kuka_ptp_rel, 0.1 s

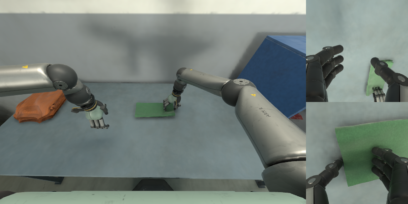R joints 82 16 -103 52 -68 10 37, 656 -134 28, 0 14 -99, -1 99 14, 60, tips 0 -39 145, 23 38 147, 0 38 147, -23 38 147. L joints 116 57 -116 130 -74 -2 -19, 452 264 186, 18 -1 -98, 98 0 18, 56, tips 0 38 145, 23 -36 147, 0 -36 147, -23 -36 147. Torso joints 755. Base. Head 0 48. Camera 134 1 680, 67 0 -75, 0 -100 0

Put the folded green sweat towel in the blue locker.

R: PTP_REL {A1 -0.13, A2 0.01, A3 -0.02, A4 -0.02, A5 0.11, A6 -0.06, A7 -0.02}
R: GRIP(60.0)
L: GRIP(56.0)
